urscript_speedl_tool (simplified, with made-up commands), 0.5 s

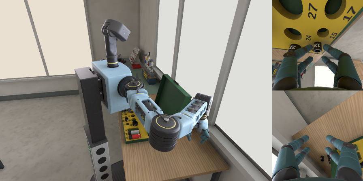R 309 573 583, 3 100 1, -93 2 36, 43, tips 19 -30 131, 19 29 131, -19 29 131, -19 -30 131. L -114 759 1134, -23 84 50, -90 1 -43, 26, tips 19 21 131, 19 -21 131, -19 -21 131, -19 21 131. Base. Camera 812, 0 45 89, 100 1 0

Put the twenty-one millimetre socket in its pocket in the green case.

right: speedl(in_tool([0.000, 0.000, 0.000, 0.00, 0.00, 0.00]), a=5)
right: rq_move(157)
right: set_thumb([0.000, 0.000, 0.000])
right: set_index([0.000, 0.000, 0.000])
right: set_middle([0.000, 0.000, 0.000])
right: set_ring([0.000, 0.000, 0.000])
left: speedl(in_tool([-0.069, -0.027, -0.089, -0.06, 0.08, 0.40]), a=5)
left: rq_move(196)
left: set_thumb([0.000, 0.000, 0.000])
left: set_index([0.000, 0.000, 0.000])
left: set_middle([0.000, 0.000, 0.000])
left: set_ring([0.000, 0.000, 0.000])
set_base([0.000, 0.000, 0.000])
